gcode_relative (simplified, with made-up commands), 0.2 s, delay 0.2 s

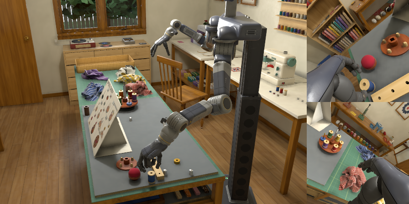R 440 -363 318, 0 0 -100, 97 26 0, 96, tips 15 -12 123, 21 106 124, 4 106 125, -13 107 122, -28 104 102. L 428 671 85, 0 0 -100, -94 -34 0, 44, tips 15 -17 124, 24 -76 125, 7 -76 125, -10 -40 66, -22 -39 60. Base. Camera 323 1720 841, 8 -92 -39, -100 -8 -2

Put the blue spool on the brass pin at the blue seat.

T2 G91 G1 X-1.2 Y0.4 Z-16.5 A0.0 B0.0 C0.0 S43.4
